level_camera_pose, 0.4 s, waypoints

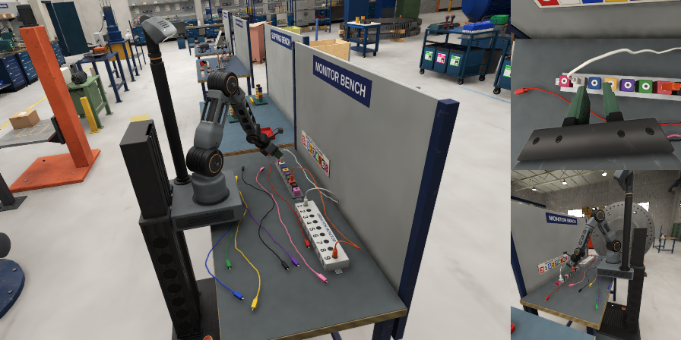R 57 731 1452, 61 75 26, 39 0 -92, 24. Base. Camera 853, -4 49 87, 100 8 0
R514683613561575526539500408024 B500500500

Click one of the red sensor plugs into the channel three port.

R518669580548582530556498417024
